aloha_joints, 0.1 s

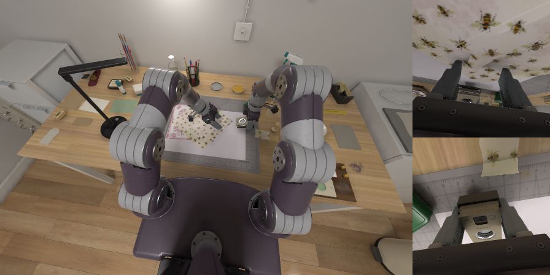R joints -5 34 17 89 -2 40 -84, 493 -158 41, 0 -2 -100, -100 0 0, 56. L joints -8 31 37 80 64 40 -128, 491 0 22, 9 -60 -80, 99 14 0, 61. Torso joints 575. Base. Camera 7 8 684, 49 6 -87, 13 -99 0
[-0.133, 0.539, 0.653, 1.390, 1.117, 0.703, -2.234, 0.65, -0.081, 0.599, 0.300, 1.553, -0.031, 0.693, -1.468, 0.60, 0.575, 0.000, 0.000, 0.000]

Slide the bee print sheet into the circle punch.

[-0.135, 0.550, 0.657, 1.383, 1.121, 0.696, -2.239, 0.65, -0.081, 0.601, 0.299, 1.550, -0.029, 0.696, -1.469, 0.49, 0.575, 0.000, 0.000, 0.000]
